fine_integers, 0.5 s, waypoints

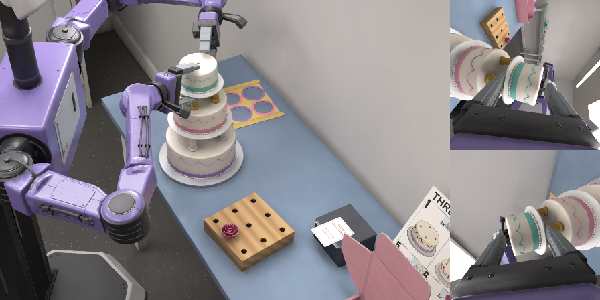R 423 141 322, 53 79 -32, -10 -31 -94, 83. L 457 249 324, 0 -95 -31, -9 -31 95, 86. Base. Camera 594 -1313 1474, -4 72 -69, 100 6 1
42329,14061,32151,-18602,4767,-4643,8320,45665,24932,32383,18893,-887,622,8620,0,0,0

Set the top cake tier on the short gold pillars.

42011,13228,31603,-18545,4843,-4710,8593,45894,25783,31792,18838,-1017,526,8588,-1,0,2
